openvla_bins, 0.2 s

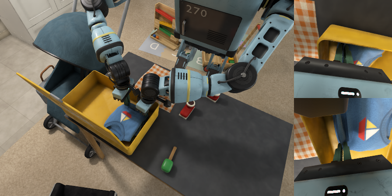R -97 21 896, 7 63 77, -45 71 -54, 5. L -8 67 865, -11 55 83, -55 66 -51, 7. Base. Camera 806, 0 -57 -82

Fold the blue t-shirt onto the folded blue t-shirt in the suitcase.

129 130 131 129 129 127 0 129 129 131 130 128 126 16 128 128 128
